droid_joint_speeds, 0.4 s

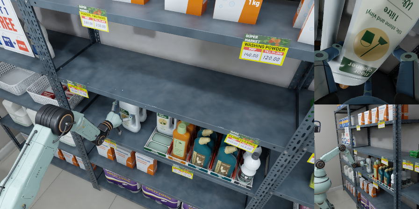R joints -3 51 100 11 -65 -91, 741 0 149, 99 -12 -3, 12 99 6, 102, tips 0 -62 146, 43 32 146, -50 35 145. Torso joints 313. Base. Camera -35 -556 1071, 66 30 -69, 42 -91 0

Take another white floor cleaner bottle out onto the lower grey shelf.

[0.00, 0.00, 0.00, 0.00, 0.00, 0.00, 0.27, 0.000, -0.011, 0.000, 0.005, 0.008, 0.000, -0.010, 0.011, 0.000, 0.000, 0.000, 0.000, 0.000]
